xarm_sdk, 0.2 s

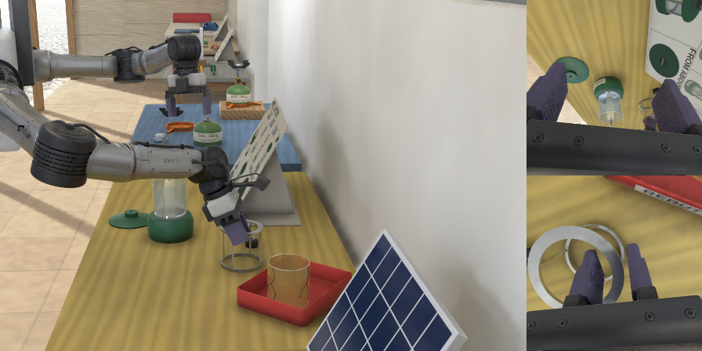R 550 -453 87, 40 -14 -90, -33 -94 0, 28. L 525 70 258, 4 -15 -99, 86 -49 11, 94. Base. Camera 231 -1813 643, 25 92 -29, 97 -26 1
right.set_servo_cartesian([549.6, -453.2, 86.7, 180.0, -25.3, -19.3])
right.set_gripper_position(257)
left.set_servo_cartesian([524.9, 69.6, 258.0, 173.7, 6.4, 59.6])
left.set_gripper_position(850)
base.move(0.0, 0.0, 0.0)

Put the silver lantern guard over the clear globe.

right.set_gripper_position(4)
left.set_servo_cartesian([524.9, 69.7, 258.0, 173.7, 6.4, 59.6])
base.move(0.0, 0.1, 0.0)
